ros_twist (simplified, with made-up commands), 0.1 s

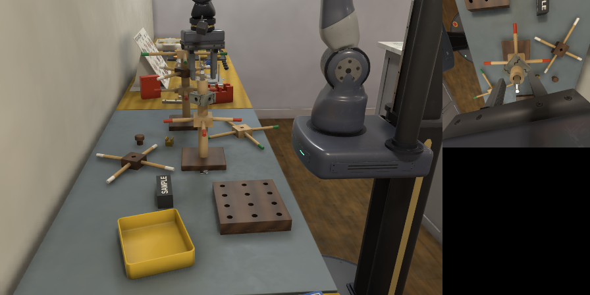R 434 -69 1067, 0 0 -100, 97 25 0, 47. Base. Camera 462 1009 1323, -7 -91 -40, -100 7 1

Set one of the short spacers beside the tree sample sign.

twist: {linear: {x: -0.001, y: -0.004, z: -0.058}, angular: {x: 0.00, y: 0.00, z: 0.00}}
gripper: {position: 0.047}
cmd_vel: {linear: {x: 0.000, y: 0.000}, angular: {z: 0.00}}
